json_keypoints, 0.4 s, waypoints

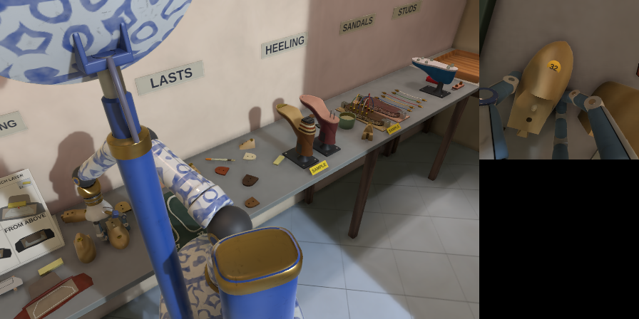R 427 386 16, -20 -5 -98, -28 96 1, 44, tips 0 -70 145, 5 8 146, -6 8 146. Base. Camera -470 94 922, 78 -19 -59, -27 -96 -5
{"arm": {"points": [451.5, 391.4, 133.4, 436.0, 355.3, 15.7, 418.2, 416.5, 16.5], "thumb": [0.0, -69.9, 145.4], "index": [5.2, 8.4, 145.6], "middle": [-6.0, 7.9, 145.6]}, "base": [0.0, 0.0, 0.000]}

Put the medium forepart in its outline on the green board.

{"arm": {"points": [451.5, 391.6, 141.2, 433.9, 362.8, 23.5, 420.4, 409.4, 24.1], "thumb": [0.0, -32.4, 144.4], "index": [-21.0, -11.6, 121.6], "middle": [19.9, -11.1, 121.6]}}
